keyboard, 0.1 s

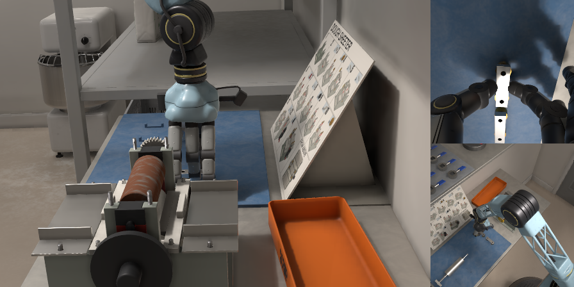R -56 461 1115, 0 100 1, -5 1 -100, 14, tips 0 -19 176, 30 97 176, 0 18 178, -30 95 176. Camera 503, -1 35 94, 100 4 0

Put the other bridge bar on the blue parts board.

> x13 thumb 0 -4 1 middle 0 6 2
